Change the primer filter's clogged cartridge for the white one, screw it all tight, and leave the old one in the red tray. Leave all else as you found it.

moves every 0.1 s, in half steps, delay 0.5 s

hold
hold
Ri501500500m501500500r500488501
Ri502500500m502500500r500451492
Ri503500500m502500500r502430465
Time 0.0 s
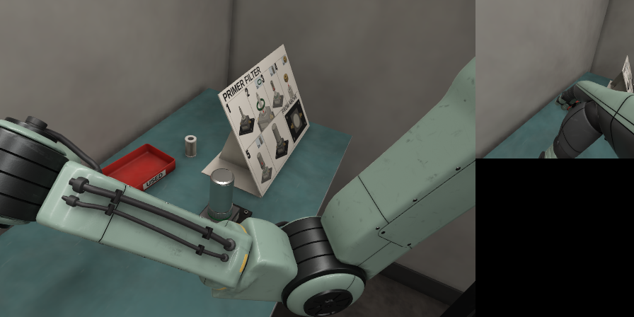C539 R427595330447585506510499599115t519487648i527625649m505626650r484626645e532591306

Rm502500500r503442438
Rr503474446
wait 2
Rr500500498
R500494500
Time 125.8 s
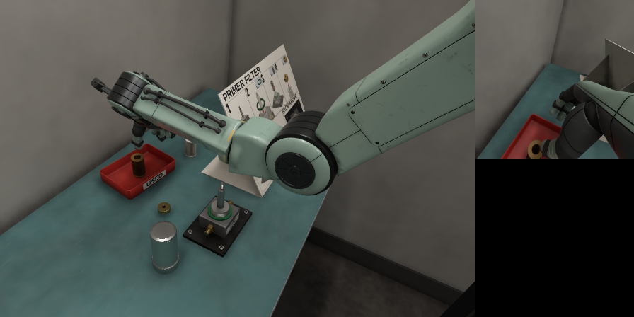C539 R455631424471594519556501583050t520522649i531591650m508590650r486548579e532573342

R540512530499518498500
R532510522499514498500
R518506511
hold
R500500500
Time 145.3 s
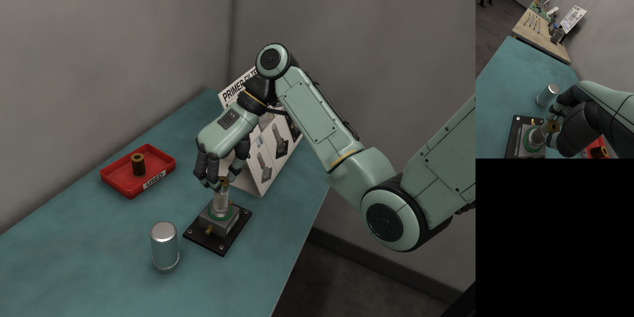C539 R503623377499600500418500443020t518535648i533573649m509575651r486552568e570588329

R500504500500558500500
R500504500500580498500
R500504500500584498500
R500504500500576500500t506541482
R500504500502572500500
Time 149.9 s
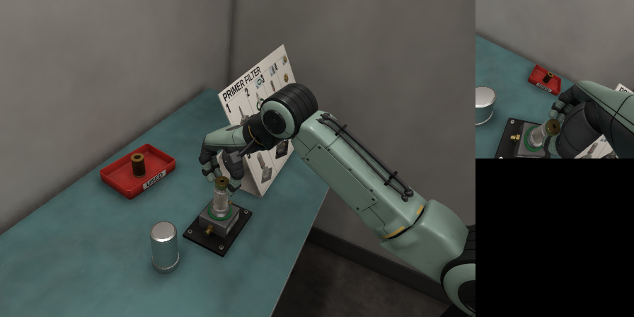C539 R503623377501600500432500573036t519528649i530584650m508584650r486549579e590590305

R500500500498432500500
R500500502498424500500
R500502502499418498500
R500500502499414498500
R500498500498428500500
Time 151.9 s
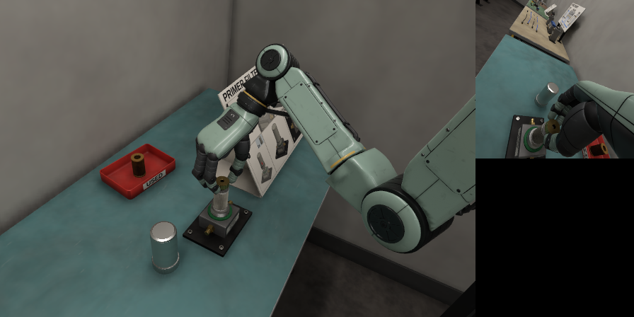C539 R503623377500600500416500445026t519532649i530578650m508577650r486549579e570588329

R499500498502580500500t504535486i497483494m499482492r500500497
R499500498502574500500t505539484i497481493m499480491r500500497
R499498498502566500500t505541483i497481493r500500497
R498498500502562500500r500501497
R498500500502560500500r500501497
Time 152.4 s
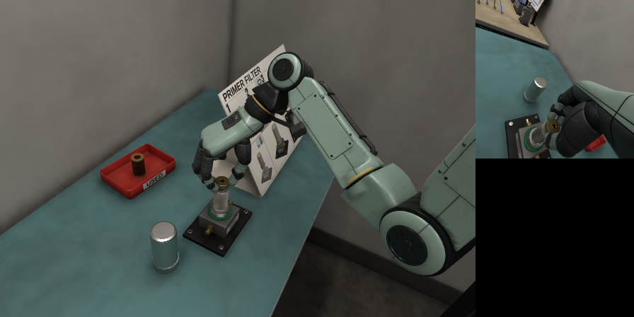C539 R503623377501600499401500483022t519535648i531576649m508576649r486549577e575590321

R498500500502558500500
R498500500502556500500r500501497
R498500500502554500500
R498500500500556500500
R498500500500558500500r500501499
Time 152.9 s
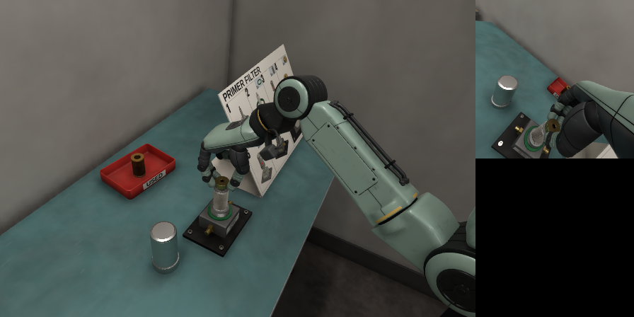C539 R503623377501600500412501548021t519536648i531576649m507576649r486549571e586590307

R498500500500558500500
R498500500500562500500
R498500501500566498500
R498500501500570498500
R500500502500576498500
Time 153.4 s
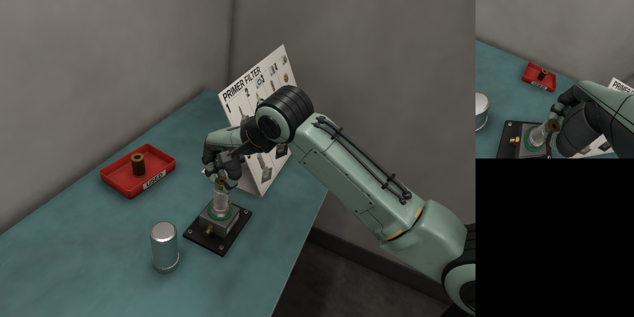C539 R503623377500600500450500587021t519536648i531576649m507576649r486551568e590590306

R500500502499572498500
R500500502499542498500
hold
hold
Rt503536486i497482494m500482492
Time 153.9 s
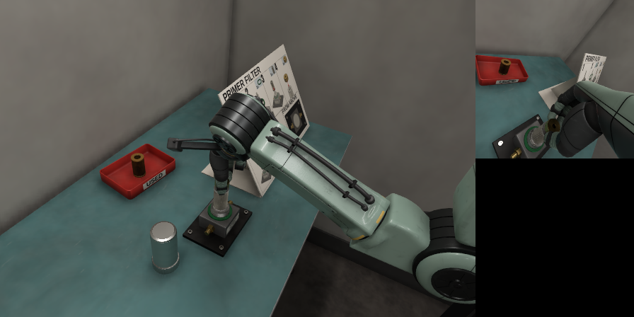C539 R503623377499600500511500599021t519536648i531576649m507576649r486551568e581590312

R500500500500498500500t501517495i499492498m500492497
R500500500500496500500t500499500i501500500m499500500
Ri500501500m499500500
R500500500498494500500m500501500
R500500500498484500500t500500499i499501500
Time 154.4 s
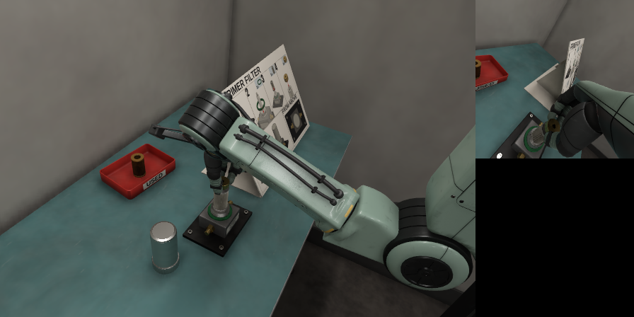C539 R503623377500600500537500593021t519536648i531576649m507576649r486551568e572590316

R500500500500458500500t500499500i500502500m500502500
R500500500500430500500t500495500i500506500m500506500r500499502
R502500500500424500500t500494500m501507499r500498506
R502500499501430502500t500497500i500503500m501504500r500499506
R500500500501434502500r500499507
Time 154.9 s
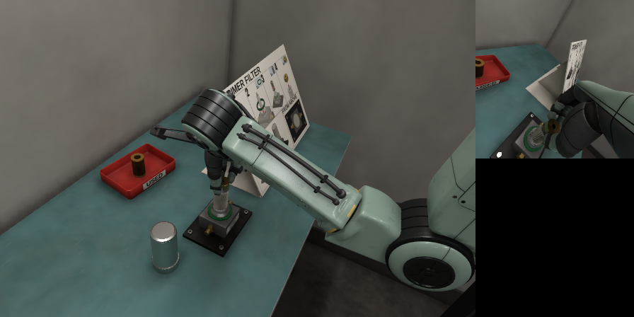C539 R503623377500600500532500595025t520533649i531578650m507577650r486551568e573590316

R500500500501438502500t500501500r500499506
R500500500500442502500m500499500r500499505
R500500500500442500500
R500498500500442500500
R500498500500444502500
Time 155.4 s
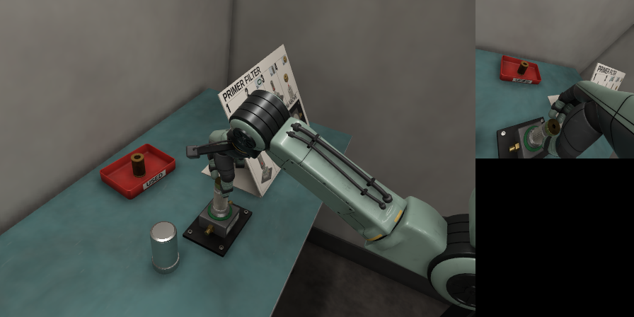C539 R503624377501600500471501596037t520528648i531584650m508584650r486550573e586590310

R500500502500444502500
R502502500500442502500
R502500500500440500500
R500498500500438500500
R500500500498432500500
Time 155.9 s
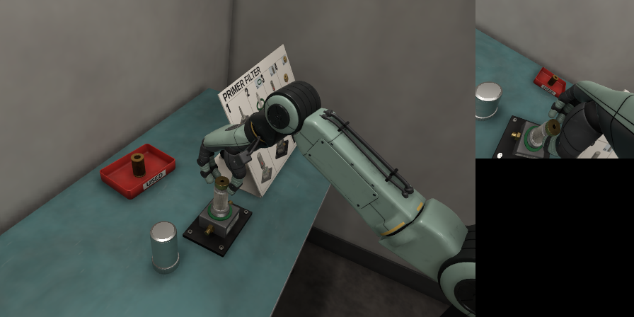C539 R503623377501600500424501565036t520528648i531584650m508583650r486549579e589590305

R500502502498424500500
R500502502499418498500
R500500500499414498500
R500498500498428500500
R500498502498464500500
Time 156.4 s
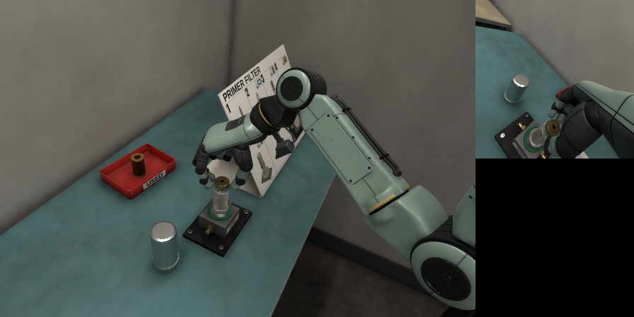C539 R503623377500600501401500512036t520528648i531584650m508583650r486549579e583590310

hold
R503500497499500498500
hold
Rt500502500i500497500m500497500
Rt500504500i500495500m500495500
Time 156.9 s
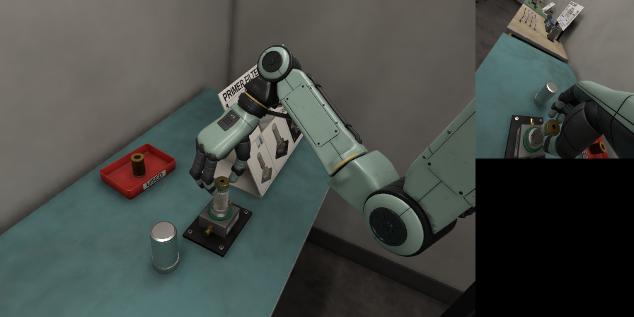C539 R503623377499600501417500445036t520528648i531584650m508583650r486549579e571589328

R500500500500502500500m500495500
R500500500500504500500t500504500i500495500m500495500
Rt500499500i500495500m500495500
R500500500500502500500i500495500m500499500
R500500500500504500500t500506499i499498499m500497499
